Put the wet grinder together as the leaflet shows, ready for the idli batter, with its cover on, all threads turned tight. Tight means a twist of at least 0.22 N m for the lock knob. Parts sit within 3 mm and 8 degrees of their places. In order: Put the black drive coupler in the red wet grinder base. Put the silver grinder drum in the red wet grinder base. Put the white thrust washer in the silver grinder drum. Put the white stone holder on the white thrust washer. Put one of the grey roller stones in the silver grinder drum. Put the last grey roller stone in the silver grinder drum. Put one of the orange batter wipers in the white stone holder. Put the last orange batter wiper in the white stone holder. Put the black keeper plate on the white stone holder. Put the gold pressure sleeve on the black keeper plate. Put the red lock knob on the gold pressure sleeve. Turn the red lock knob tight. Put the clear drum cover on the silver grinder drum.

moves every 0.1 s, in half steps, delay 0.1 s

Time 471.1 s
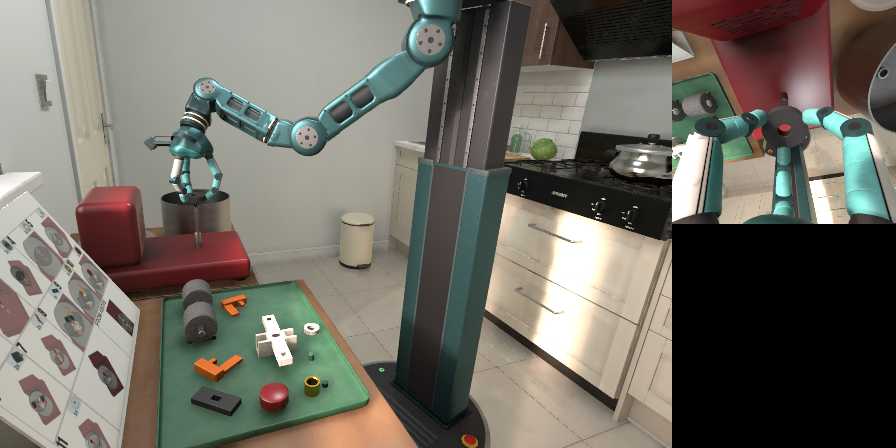C518 R414561485500600500537500593049t500468652i529517652m471517652e484525497

R500508500i473485487m527486487
R500516500
R500528500498500499500
R500540500i473485487m527486487
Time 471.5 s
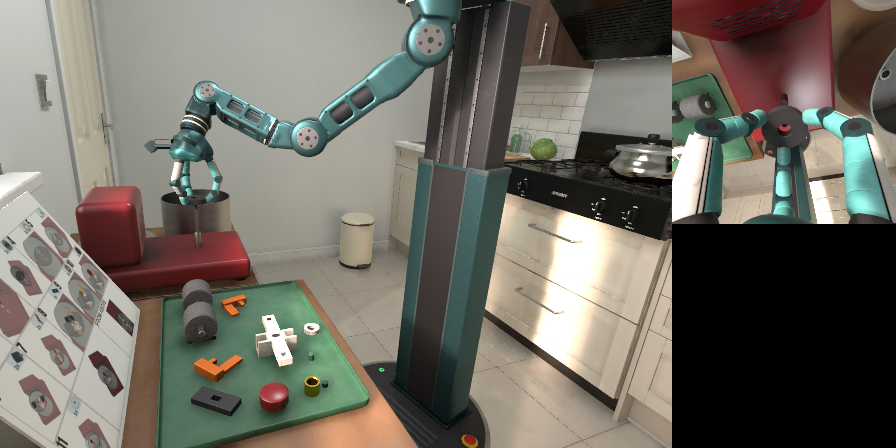C518 R414565485500600500537500593049t500468652i529517652m471517652e484525497

R500546500i473485487m527486487
R500548500i473485487m527486487
R500546500i473485487m527486487
R501546498i473486487m527486487
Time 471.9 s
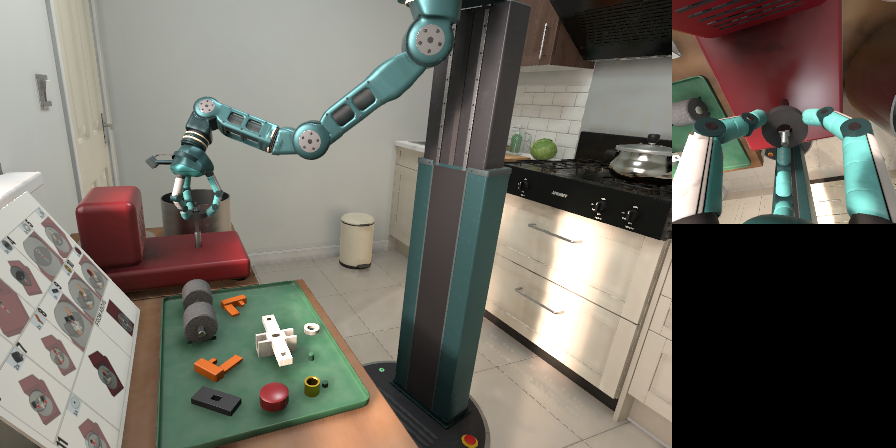C518 R414575485500600500537500593049t500468652i529517652m471517652e486527497

R501546498i473486487m527486487
R500546500i473486487m527486487
R502546501i473486487m527486487
R502544501i473486487m527486487
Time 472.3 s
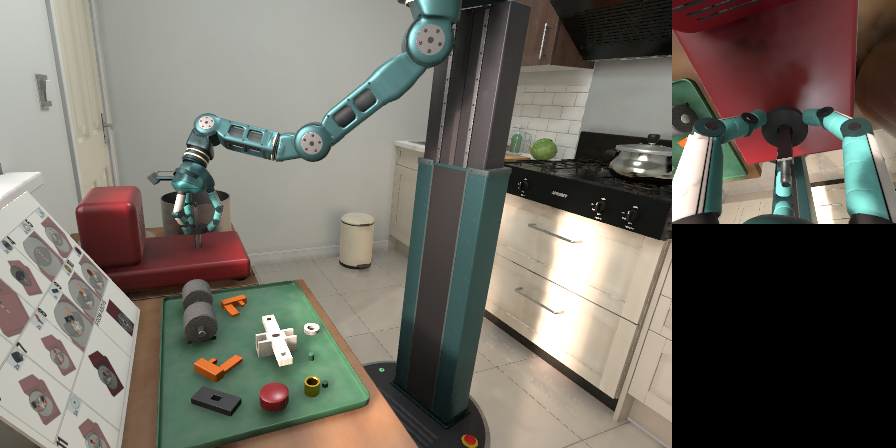C518 R414584485500600500537500593049t500468652i529517652m471517652e487528497

R500536500i473486487m527486487
R500524500i473486487m527486487
R500512500i473486487m527486487
Ri473486487m527486487
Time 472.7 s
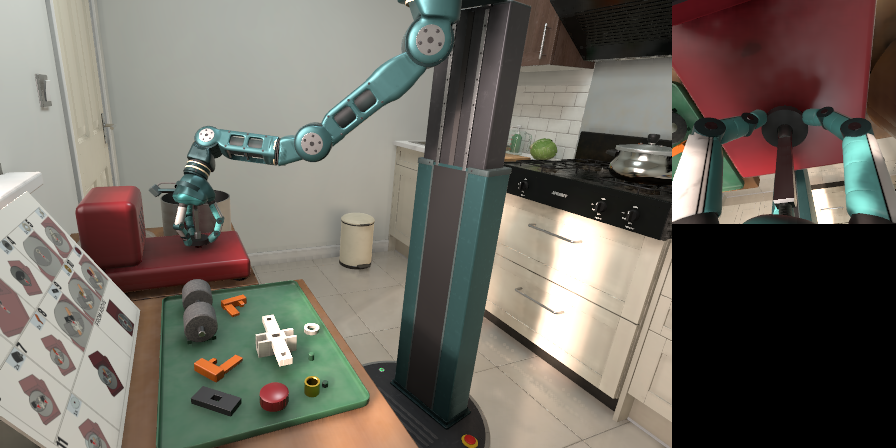C518 R414590485500600500537500593049t500468652i529517652m471517652e487528497

Ri473486487m527486487
Ri473486487m527486487
Rt500515494i479489491m521489491
Rt500505499i493496498m507496498
Rt500499500i501500500m499500500
Rt500499500
Rt500499500i501501500m499501500
Rt500498500i501501500m499501500
Rt500494500i505503500m495503500
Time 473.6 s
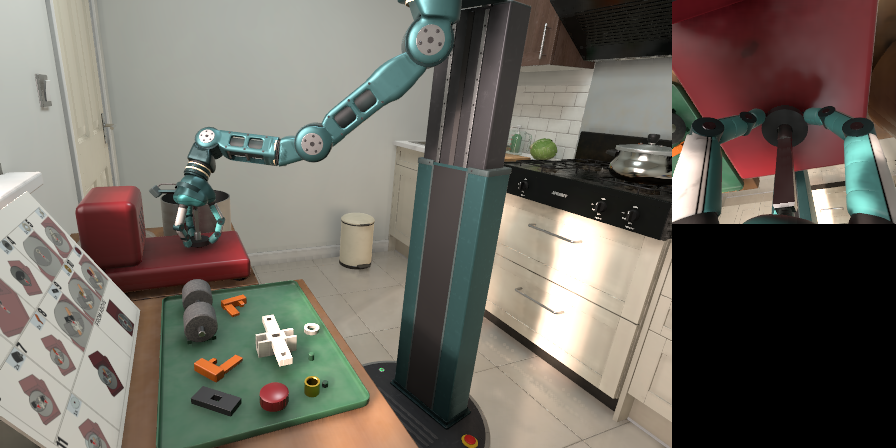C518 R414590485500600500537500593054t500466652i531518652m469518652e487528497

Rt500492500i506503500m494503500
Rt500494500
Ri502501500m498501500
hold
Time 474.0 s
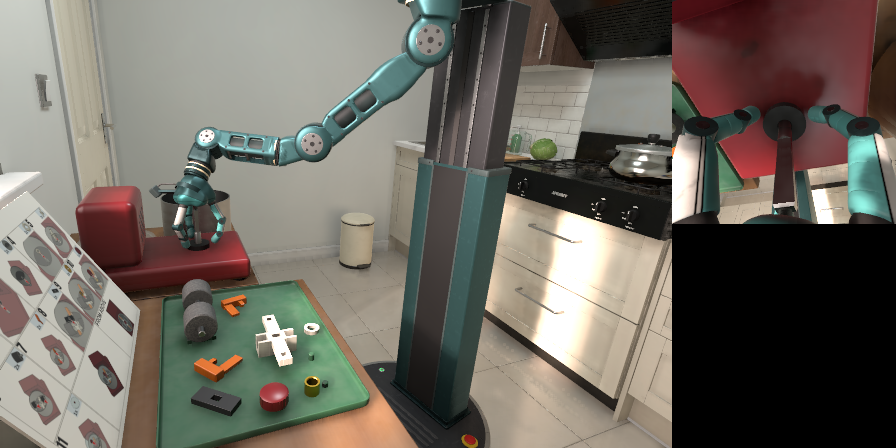C518 R414590485500600500537500593068t500458652i537521652m464521652e487528497

hold
R500496500
R500482500
R500462500
R500440500
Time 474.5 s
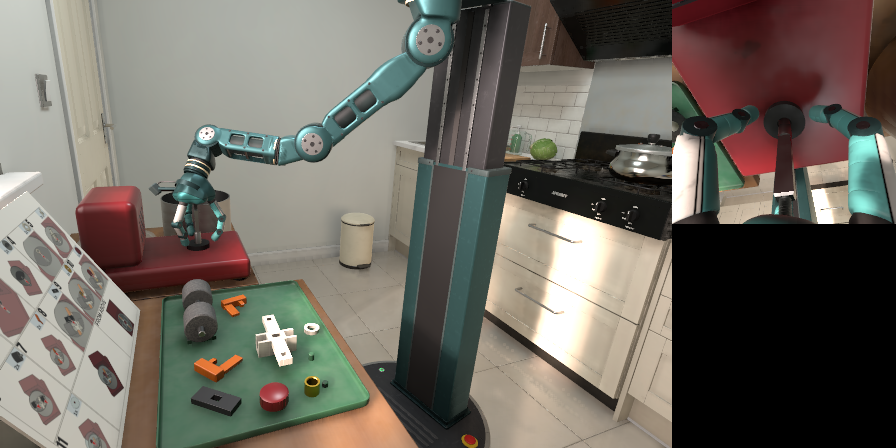C518 R414586485500600500537500593068t500458652i537521652m464521652e487528497

R500422500
R500414500
R499416502499502502500
R502424514498510514500
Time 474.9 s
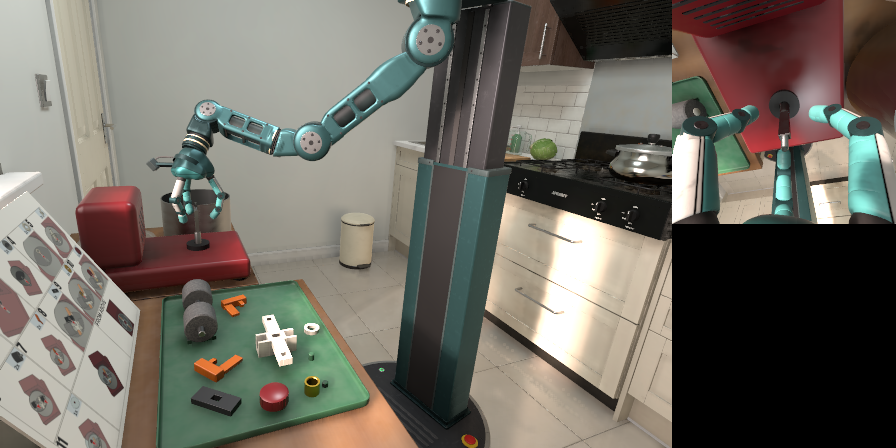C518 R414570485499600499537501593068t500458652i537521652m464521652e486527498

R505436531495520529500
R512458559491532538500
R515476583488542539500
R517492599487548527500
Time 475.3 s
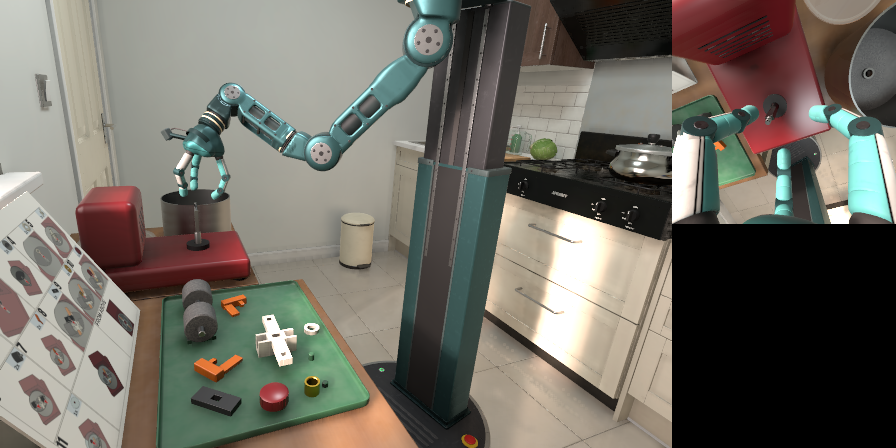C518 R415559496475597497554517582068t500458652i537521652m464521652e497537502

R511500605487550514500
R509506606487550505500
R509512605487548500500
R509516605485548499500
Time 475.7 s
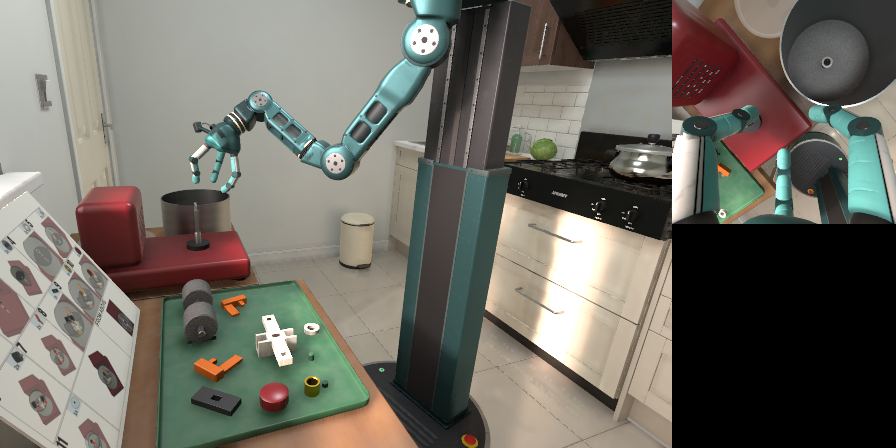C518 R418560518468595497578528556068t500458652i537521652m464521652e505541509

R510518603486546498500
R510522594487544496500
R508526584487540494500
R505528567489532495500
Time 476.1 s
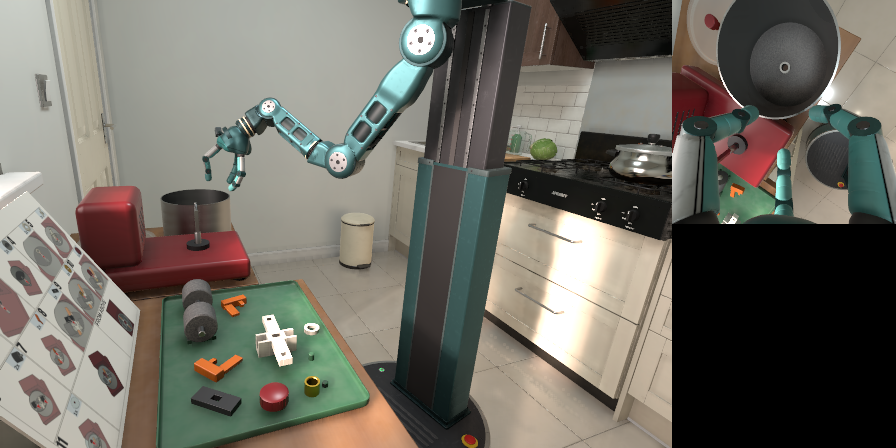C518 R420565539470595497593530523068t500458652i537521652m464521652e507541516

R505526549490524497500
R504524529495516497500
R502520514
hold
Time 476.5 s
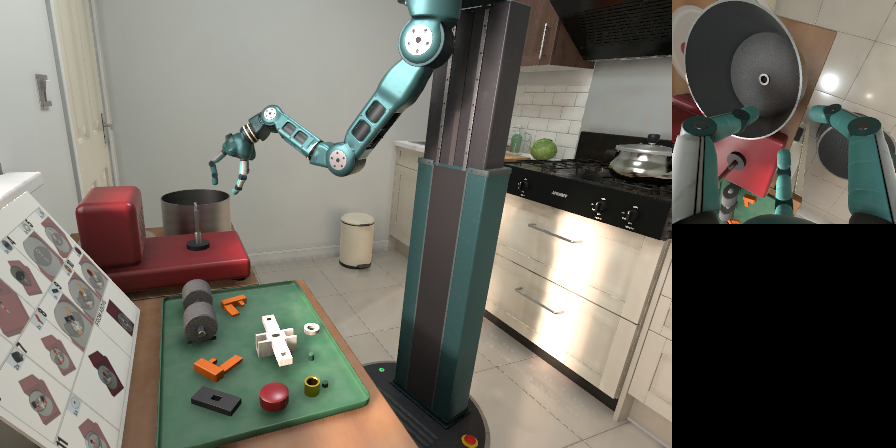C518 R420570545471596496595529513068t500458652i537521652m464521652e508541518

R500504500
hold
hold
R500514500t500502500i498499500m502499500
R501532498t500508500i493496500m507496500
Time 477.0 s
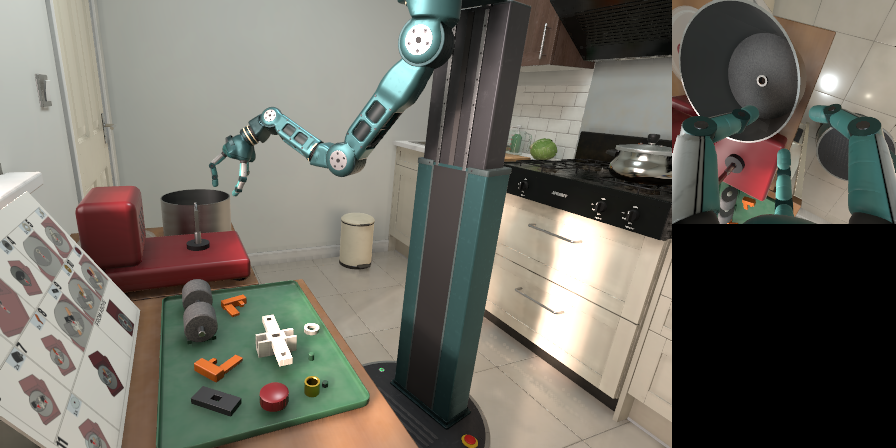C518 R420570545471596496595529513068t500458652i536521652m464521652e508541518

R501548498t500506500i496498500m504498500
R499556497t500507499i490494498m510494498
R500560500t500501500i499499500m501499500
R500562500t500504500i497498500m503498500
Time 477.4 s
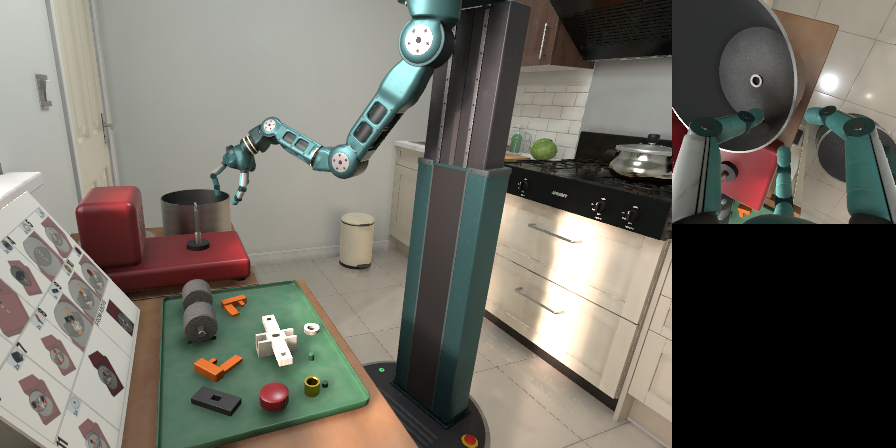C518 R420581545472596496595529513051t500466652i529517652m471517651e510542516

R500560500i498499501m502499501
R500560500t500502500i499499500m501499500
R500554500t500510497i486492495m514492495
R502546501t500501500i499499500m501499500
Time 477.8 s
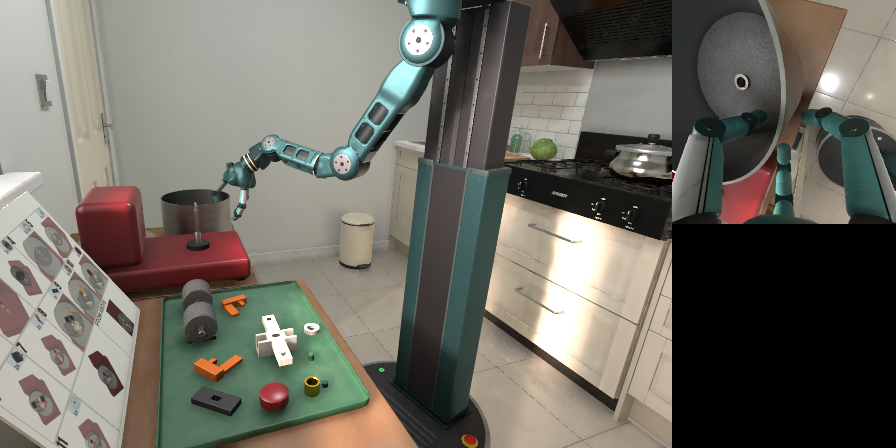C518 R420593545472596496595529513046t500469652i527516652m473516652e510543516

R502532501t500505499i494496498m506496498
R500520500t500496502i505503503m495503503
R500510500
hold
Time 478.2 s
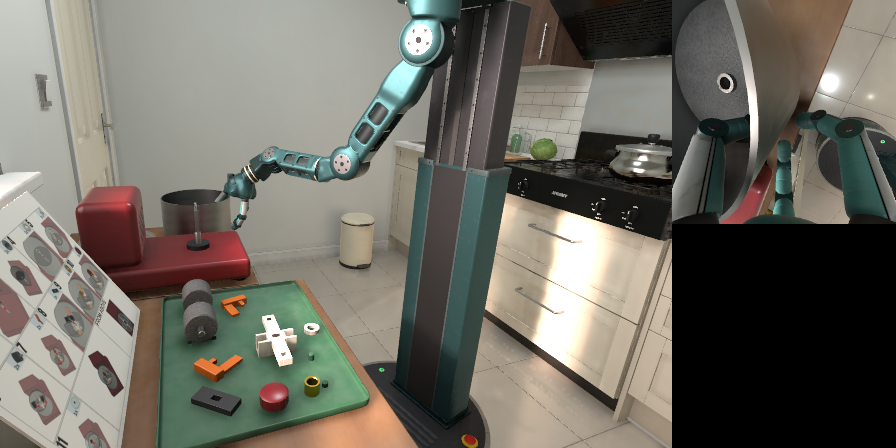C518 R420600545471596496595529513038t500472652i523513651m477513651e510543516

hold
hold
Rt500505500i495497500m505497500
hold
Rt500505500i495497500m505497500
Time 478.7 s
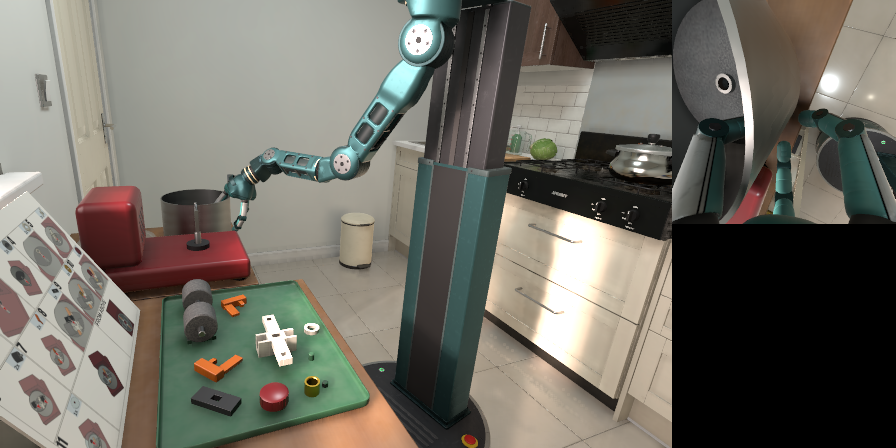C518 R420600545471596496595529513036t500473653i522513653m478513653e510543516

Rt500505500i495497500m505497500
Rt500505500i495497500m505497500
Rt500505500i495497500m505497500
Rt500505500i495497500m505497500
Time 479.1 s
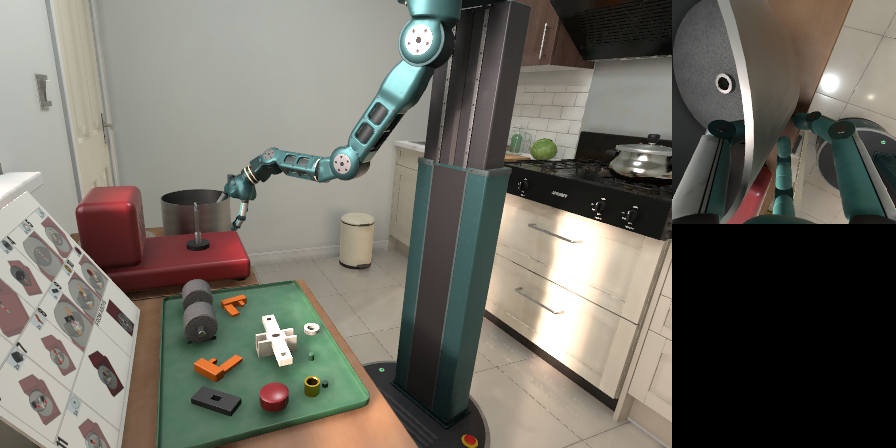C518 R420600545471596496595529513023t500479652i517510653m483510653e510543516

Rt500505500i495497500m505497500
Rt500505500i495497500m505497500
Rt500505500i495497499m505497499
Rt500505500i494497499m505497499
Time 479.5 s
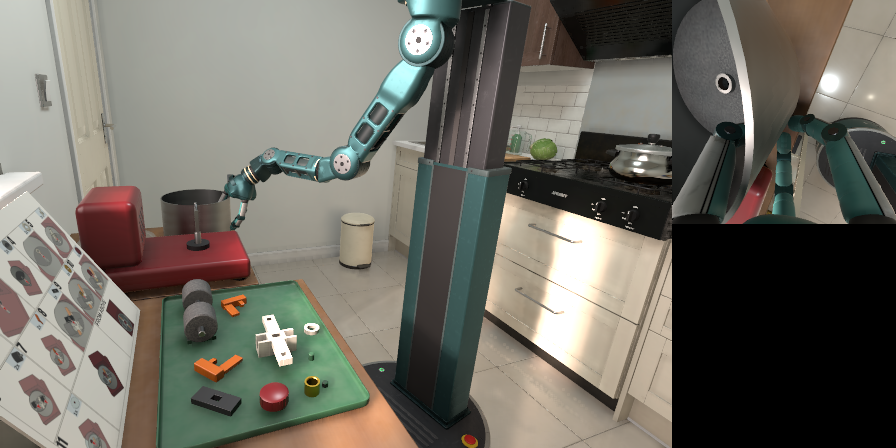C518 R420600545471596496595529513010t500486653i511506653m489506653e510543516

Rt500505500i495497500m505497500
Rt500505500i500500499m501500500
R498500499t500501500i498499499m502499499
Rt500510494i486492491m514492491
Rt500519487i474485481m526485480
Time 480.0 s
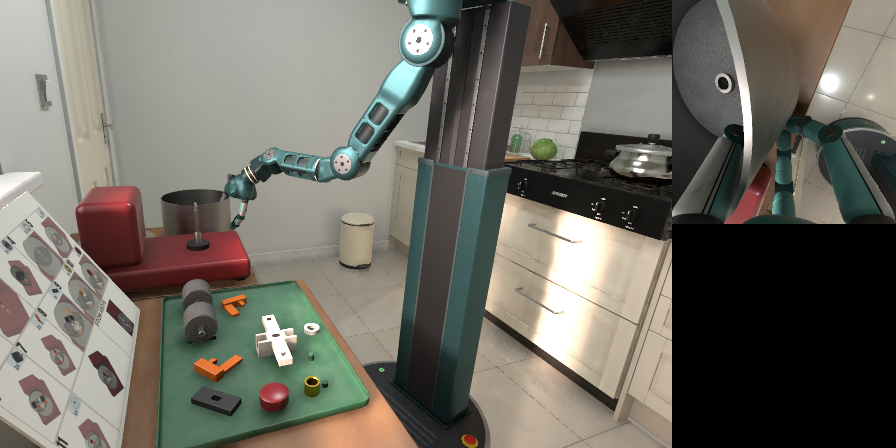C518 R421600545471596496595529513005t500489653i509505653m491505653e510543516

Rt500526481i467481471m533481471
Rt500527482i470482473
R495490497m529483473
R495478497
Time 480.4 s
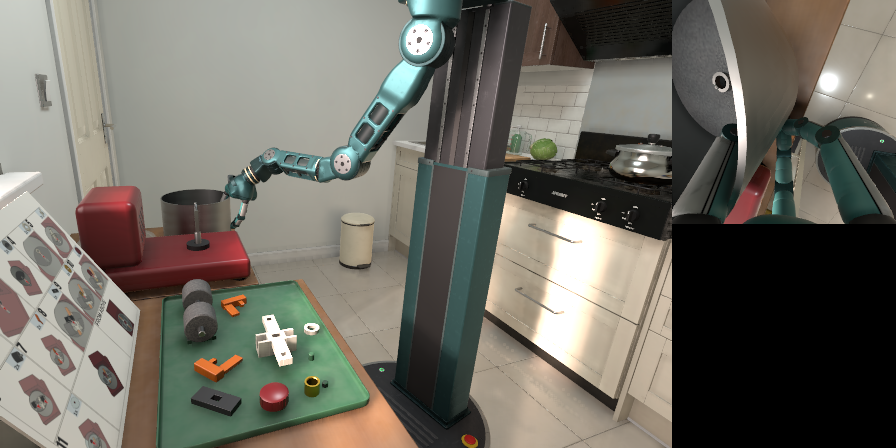C518 R421600545472596496595528513000t500489652i506503651m494503651e510543516

R494464499
R495454502
R496454503
R498454504m529483474
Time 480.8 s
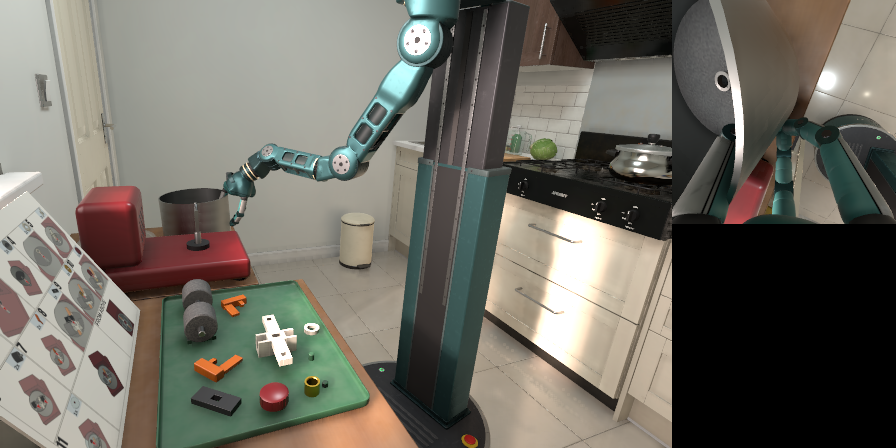C518 R421597544476597496596525513000t500489653i505503651m495503651e510542516

R499462502
R502466501
hold
hold
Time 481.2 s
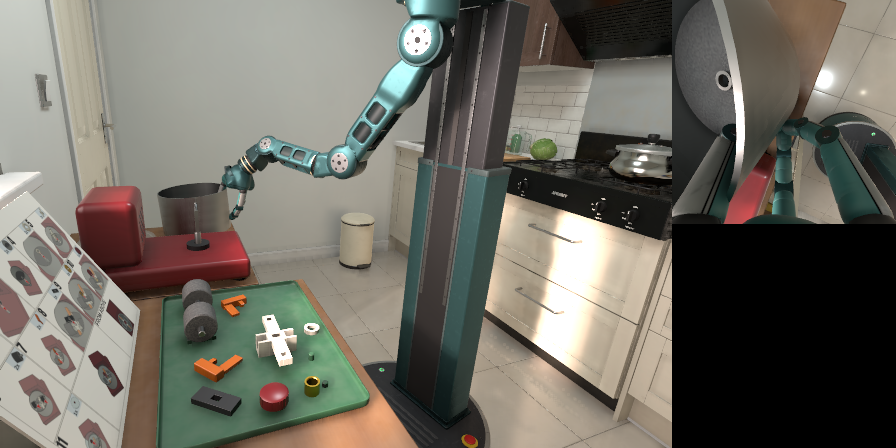C518 R421592545477597497596523513000t500489653i506503651m495503651e509542516

hold
R503470499
R504448497498500517500
R506424492498498519500
